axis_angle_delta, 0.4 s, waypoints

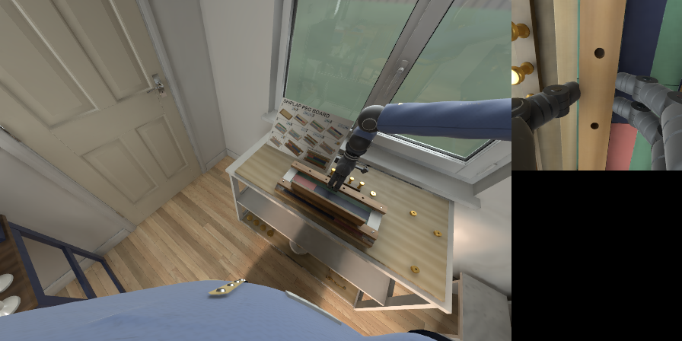R 709 -255 826, -3 1 -100, -91 41 3, 34, tips 0 -29 176, 15 28 178, -15 28 178. Base. Camera 132 12 1515, 63 15 -76, 23 -97 -1

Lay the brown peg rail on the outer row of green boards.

position: 0.0 0.0 -1.3; rotation: -0.11 -0.93 0.35 0.2; gripper: 1.9; thumb: 0.0 2.1 -0.7; index: 0.0 -1.8 -0.5; middle: 0.0 -1.6 -0.5
base: 0.0 0.0 0.0
